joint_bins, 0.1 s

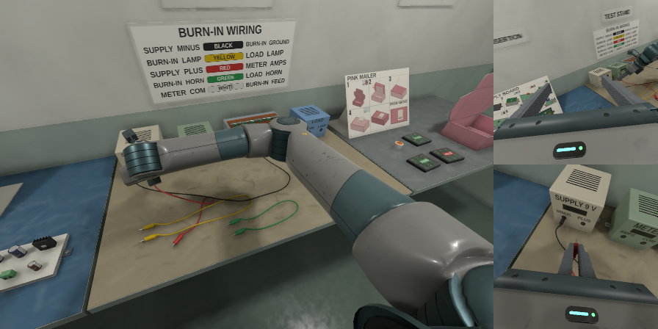R joints 82 11 -87 103 -141 87 82, 692 82 90, 68 12 -72, 17 -99 0, 12. L joints 6 42 65 127 -83 84 -19, 442 521 327, 91 -40 -7, -41 -90 -11, 128. Torso joints 628. Base. Head -22 40. Camera 133 -29 543, 71 -29 -65, -37 -93 0

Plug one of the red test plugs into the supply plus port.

127 123 127 116 126 128 130 1 128 128 128 128 128 128 128 255 128 128 128 128 128 128
